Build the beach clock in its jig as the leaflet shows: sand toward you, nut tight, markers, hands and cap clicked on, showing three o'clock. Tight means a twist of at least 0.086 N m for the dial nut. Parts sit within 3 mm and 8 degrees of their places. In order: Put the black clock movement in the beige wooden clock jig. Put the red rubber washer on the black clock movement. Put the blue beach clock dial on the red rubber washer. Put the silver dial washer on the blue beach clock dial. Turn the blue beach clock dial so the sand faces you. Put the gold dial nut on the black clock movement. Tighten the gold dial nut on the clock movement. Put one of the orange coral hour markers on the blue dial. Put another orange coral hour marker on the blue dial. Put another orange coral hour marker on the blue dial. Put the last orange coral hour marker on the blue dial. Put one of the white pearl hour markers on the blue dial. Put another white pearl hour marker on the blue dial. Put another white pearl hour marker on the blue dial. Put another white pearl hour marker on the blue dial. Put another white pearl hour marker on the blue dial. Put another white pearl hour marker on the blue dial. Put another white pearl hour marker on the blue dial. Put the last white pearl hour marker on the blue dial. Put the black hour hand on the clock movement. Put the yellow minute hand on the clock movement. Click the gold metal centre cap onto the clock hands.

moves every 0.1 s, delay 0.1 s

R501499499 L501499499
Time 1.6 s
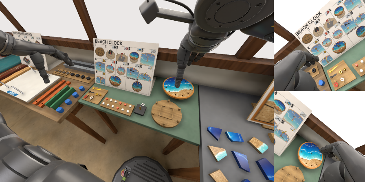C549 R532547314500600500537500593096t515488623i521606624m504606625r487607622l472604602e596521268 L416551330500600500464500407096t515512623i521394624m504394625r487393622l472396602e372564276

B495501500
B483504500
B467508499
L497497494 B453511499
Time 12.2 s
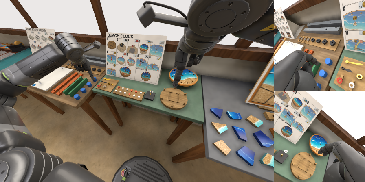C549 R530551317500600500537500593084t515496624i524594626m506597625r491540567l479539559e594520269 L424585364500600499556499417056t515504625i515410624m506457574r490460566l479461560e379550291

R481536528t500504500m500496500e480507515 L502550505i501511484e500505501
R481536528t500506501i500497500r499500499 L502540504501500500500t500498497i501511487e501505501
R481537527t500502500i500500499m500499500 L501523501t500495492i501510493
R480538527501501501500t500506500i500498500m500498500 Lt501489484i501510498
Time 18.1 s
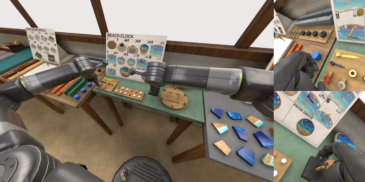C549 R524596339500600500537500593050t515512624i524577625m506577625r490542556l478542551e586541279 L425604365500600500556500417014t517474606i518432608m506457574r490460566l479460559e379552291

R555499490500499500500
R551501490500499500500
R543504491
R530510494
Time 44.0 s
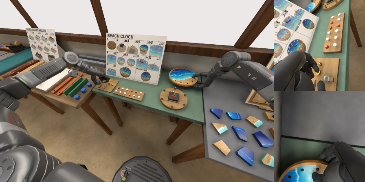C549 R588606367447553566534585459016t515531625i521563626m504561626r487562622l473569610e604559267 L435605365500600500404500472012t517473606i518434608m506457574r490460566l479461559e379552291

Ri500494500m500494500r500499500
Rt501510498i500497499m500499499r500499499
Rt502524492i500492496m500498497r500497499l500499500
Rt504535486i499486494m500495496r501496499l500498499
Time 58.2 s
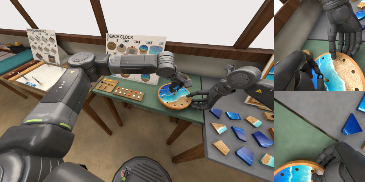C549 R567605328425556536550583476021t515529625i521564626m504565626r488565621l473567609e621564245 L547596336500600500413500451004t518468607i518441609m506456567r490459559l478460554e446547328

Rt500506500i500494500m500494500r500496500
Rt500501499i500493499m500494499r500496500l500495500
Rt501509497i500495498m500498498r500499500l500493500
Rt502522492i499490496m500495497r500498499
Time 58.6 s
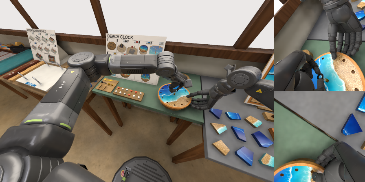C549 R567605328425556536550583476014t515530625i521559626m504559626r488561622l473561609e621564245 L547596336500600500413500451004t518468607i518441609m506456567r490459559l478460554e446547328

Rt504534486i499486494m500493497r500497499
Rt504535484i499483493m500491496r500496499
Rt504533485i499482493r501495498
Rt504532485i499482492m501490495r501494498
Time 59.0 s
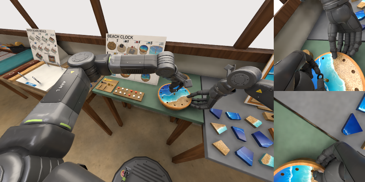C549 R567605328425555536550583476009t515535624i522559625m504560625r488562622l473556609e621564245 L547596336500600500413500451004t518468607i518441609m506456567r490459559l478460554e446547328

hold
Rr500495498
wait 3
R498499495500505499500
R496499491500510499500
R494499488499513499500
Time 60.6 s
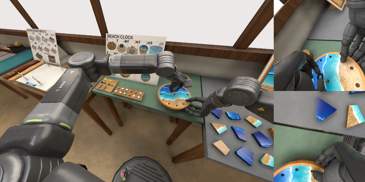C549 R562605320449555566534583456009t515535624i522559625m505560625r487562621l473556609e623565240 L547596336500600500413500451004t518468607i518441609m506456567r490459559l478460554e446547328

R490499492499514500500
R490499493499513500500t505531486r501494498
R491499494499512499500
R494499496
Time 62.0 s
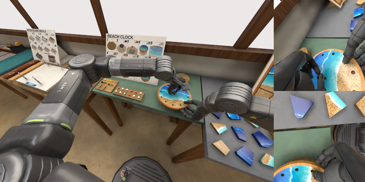C549 R558605318464555575524583450009t515535624i522559625m505559625r488562621l473556609e622566243 L546602336500600500413500451004t518468607i518441609m506456567r490459559l478460554e446551328

L499509499i500501500
Lt500501500i500499500e501498501
Re501497502 Lt500502500i500498500
Lt501503501i500497500
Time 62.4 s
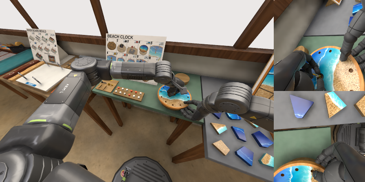C549 R558604317464555575524583450009t515535624i522559625m505559625r488562621l473556609e622565243 L546605336500600500413500451005t518468606i518441608m506456567r490459559l478460554e446551328

Lt500503500
Lt500503500i499496500
Lt500501500i499496500
hold
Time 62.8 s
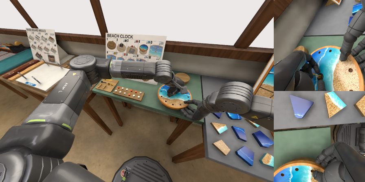C549 R558604317464555575524583450009t515535624i522559625m505559625r488562621l473556609e622564243 L546604336500600500413500451010t518472607i518437608m506456567r490459559l478460554e446551328

Li500498500
Rt503524491i498486495m500493497r501495498
Rt501508498i499495499m500497499r500498499
Rt500499500i500501500m500501500r500501500l500501500
Rt500499500m500501500r500501500l500502500 Li500501500
Rt500499500i501502500m500502500r500502500l500503500 Li500499500m500500502r500500501l500500501
Rt500498500i500502500m500502500r500502500l500503500
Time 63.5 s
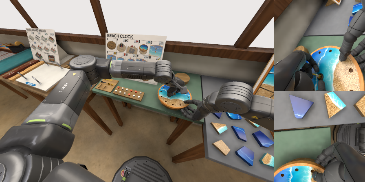C549 R558604317464556575524583450014t515532624i522561626m505562626r488564622l473558609e622564243 L546605336500600500413500451011t518471607i518435608m506456567r490459559l478460554e446551328

Rt500496499i500504499m500504499r500504500l500506500 Li500499500m500500504r500500502l501501502
Rt500495499i499504499l500508500 Lr500500502l501501502
Rt500497500i499502500m499502500r500501500 Li500501500m500500503l501501503
Rr500498500 Lm500500503r500500502
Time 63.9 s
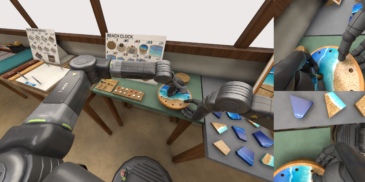C549 R558604317464556575524583449022t515528624i522565625m505565625r488568622l473566609e622564243 L546604336500600500413500451011t518471607i518434608m506456571r490459562l479461556e446551328

R501499498t500501500 L499496500r500500502
R507499489t500501500 L499484500m500500502r500500502l500500502
R513499480500499500500 L498471500r500500502
R517498483500493500500 L489464502500496500500m500500501r500500502
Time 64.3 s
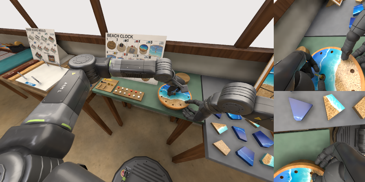C549 R561604313464556574525583449022t515529624i521565626m504565626r488565622l473567609e624564238 L546599336501600500413501451011t518471607i518435608m506456573r490459564l478461559e445548328

R517498495500488500500 L478468506500491501500
R516498507500484500500 L465479512500486500500r500501501
R514498512500482500500 L456492515499483500500r500501501e466494496
R514498514501482500500 L450501516499481500500e462498494
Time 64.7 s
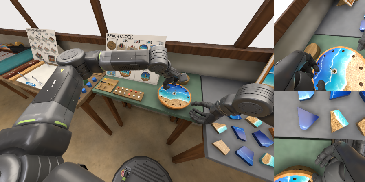C549 R567604314449556566534583455022t515529624i521565626m504565626r488565622l473567609e627563233 L534591340500600500422500437011t518471607i518435608m506456574r490460566l478461559e435544327

R513497514501482500500 L450504516500480500500e464501493
R514497514500482500500 L450506515500480500500e464503491
R513497514500482500500 L452506515500481501500e466503490
R514497515500482499500 L451506516500481501500e468503489
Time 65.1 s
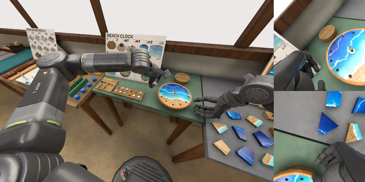C549 R572603320435556551543583465022t515529624i521565626m504565626r488565622l473567609e626562234 L515593346501600500442500418011t518471607i518435608m506456574r490460566l478461559e420545324

R512499513500483499500 L451507516500480501500e468504488
R510498511500486500500 L451506516500480500500e471504487
R507497508501490500500 L451505516500480500500e470503485
R503499503501494500500 L451507515500481500500e473504485
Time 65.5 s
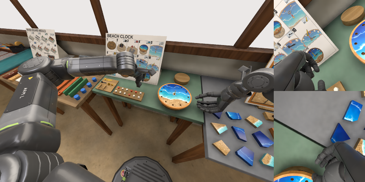C549 R576603324426556537550583475022t515529624i521565626m504565626r488565622l473567609e625562238 L495596353501600500467500406011t518471607i518435608m506456574r490460566l478461559e407546318

L451506515500481501500e475503485
R500499499500500500500 L452506515500481501500e477503485
L452505516500480501500
L451506516500480500500
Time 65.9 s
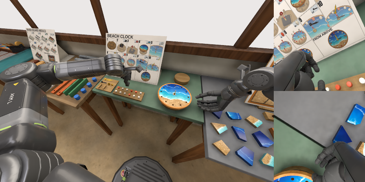C549 R577603324425556536550583476022t515529624i521565626m504565626r488565622l473567609e625562239 L476599359500600500493500400011t518471607i518435608m506456574r490460566l478461559e398548312

L451507516500480500500
L452506516500480500500
L453506516500480501500
L452506516501480501500
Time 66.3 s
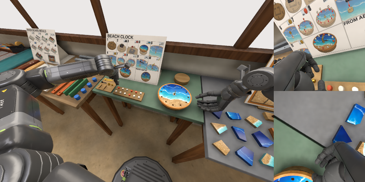C549 R577603324425556536550583476022t515529624i521565626m504565626r488565622l473567609e625562239 L456602366500600499521499402011t518471607i518435608m506456574r490460566l478461559e390550306

L454506514501482500500e489499489
L462510511500485500500
L474512508500489500500
L488509504
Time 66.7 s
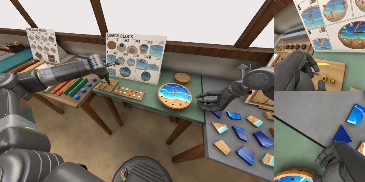C549 R576602324425556536550583476022t515529624i521565626m504565626r488565622l473567609e625562238 L441606371501600500541499409011t518471607i518435608m506456574r490460566l478461559e387549302

hold
L500499499
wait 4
R501500499 L502498498
L503498498
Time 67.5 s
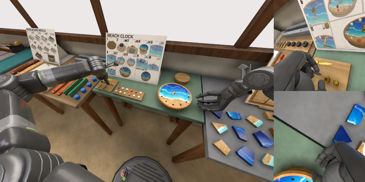C549 R576602324425556536550583476022t515529624i521565626m504565626r488565622l473567609e625562238 L440607371500600500542500409011t518471607i518435608m506456574r490460566l478461559e386550302

hold
hold
hold
L500508499
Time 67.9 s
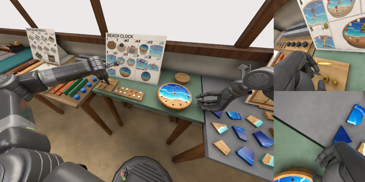C549 R577603324425556536550583476022t515529624i521565626m504565626r488565622l473567609e625562238 L441607371500600500542500409011t518471607i518435608m506456574r490460566l478461559e387550302

L501517499
L501520499
L500516499
L500509499
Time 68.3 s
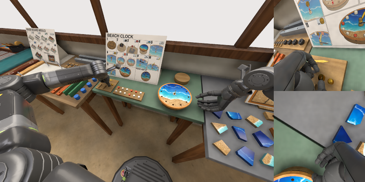C549 R577603324425556536550583476022t515529624i521565626m504565626r488565622l473567609e625562238 L441614371500600500542500409011t518471607i518435608m506456574r490460566l478461559e387552302

hold
Lt499500499
Lt499497499i500503500
Lt499495500i500505500
Lt500496500
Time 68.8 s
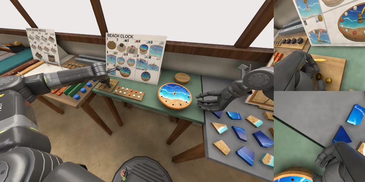C549 R577603324425556536550583476022t515529624i521565626m504565626r488565622l473567609e625562238 L441615371500600500542500409009t517470606i518436608m506456574r490460566l478461559e387552303

Lt500497500i500505500
Lt500501499i500501499
Lt501500498i501502498m500500498r500500498l501500498
Lm500500497r500500497
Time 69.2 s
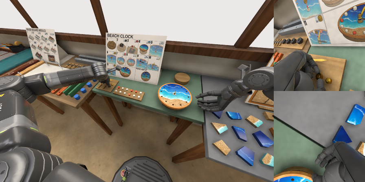C549 R577603324425556536550583476022t515529624i521565626m504565626r488565622l473567609e625562238 L441615371500600500542500409006t517468606i518439608m506456574r490460566l478461559e387552303

Lt501497499i501503499m500500497l501500497
Li500502500m500500497r500500497
Lm500500497r500500497l500500498
Li500503500m500500497l500499498
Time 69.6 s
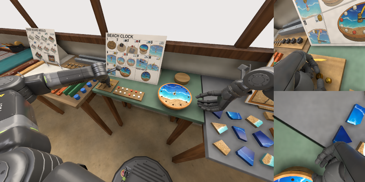C549 R577603324425556536550583476022t515529624i521565626m504565626r488565622l473567609e625562238 L441615371500600500542500409005t518468606i519440607m507456570r490460562l479461556e387552303

Lm500500497r500499498
Lt500498499l500499499
hold
Lr500499499l500500499
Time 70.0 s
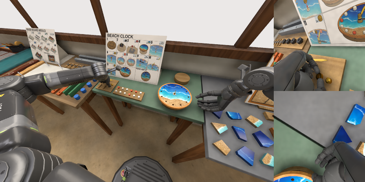C549 R577603324425556536550583476022t515529624i521565626m504565626r488565622l473567609e625562238 L441615371500600500542500409004t518467606i518440608m507456567r490459560l479459554e387552303

hold
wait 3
L499500499
hold
hold
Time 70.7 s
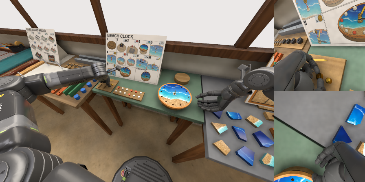C549 R577603324425556536550583476022t515529624i521565626m504565626r488565622l473567609e625562238 L441615371500600500542500409004t518467606i518440608m507456567r490458559l478460553e387552302

L500499499
hold
hold
L500497499
L500494499
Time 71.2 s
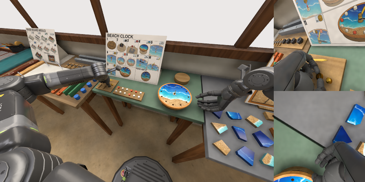C549 R577603324425556536550583476022t515529624i521565626m504565626r488565622l473567609e625562238 L441615371500600500542500409004t518467606i518440608m507456567r490458559l478460553e387552302

L500490499
L503483498500499500500
L508474497500498500500
L521472492500496500500i501504498
